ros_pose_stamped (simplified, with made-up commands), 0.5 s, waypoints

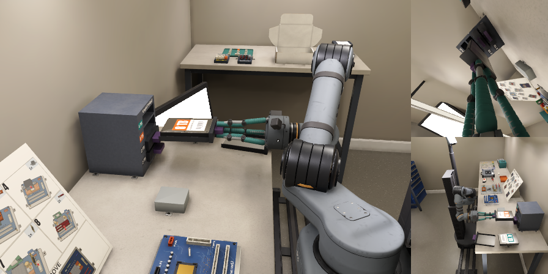R 355 -435 131, 100 -1 -1, -1 -1 -100, 23. Base. Camera 269 511 592, 13 -88 -45, -99 -14 -1
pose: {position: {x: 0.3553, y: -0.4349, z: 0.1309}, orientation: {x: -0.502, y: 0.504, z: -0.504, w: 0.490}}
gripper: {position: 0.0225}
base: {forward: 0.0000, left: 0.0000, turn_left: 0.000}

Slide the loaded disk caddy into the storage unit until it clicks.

pose: {position: {x: 0.3825, y: -0.4461, z: 0.1330}, orientation: {x: -0.495, y: 0.497, z: -0.512, w: 0.496}}
gripper: {position: 0.0133}
base: {forward: 0.0000, left: -0.0006, turn_left: 0.000}
